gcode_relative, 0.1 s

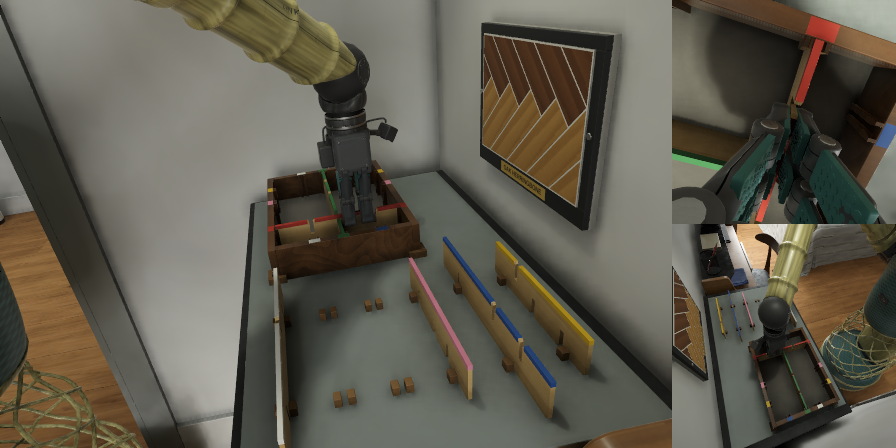R 767 117 71, 0 0 -100, 7 -100 0, 4. Camera 730 -582 410, 0 89 -45, 99 -6 -13

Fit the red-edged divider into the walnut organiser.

G91 G1 X0.4 Y-0.2 Z-1.1 A0.0 B0.0 C0.0 S0.0
